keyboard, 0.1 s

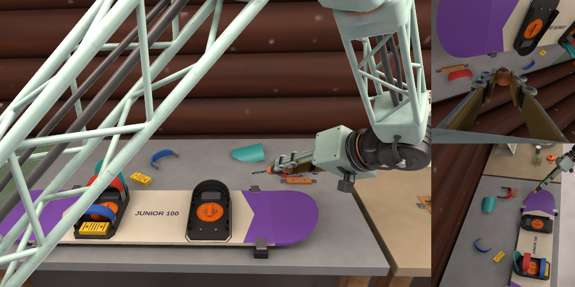R 187 499 701, -46 61 64, -85 -51 -11, 32. Camera 717, -2 51 86, 100 3 0

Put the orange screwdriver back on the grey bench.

> d23 f14 s2 i5 e2 l2 x15
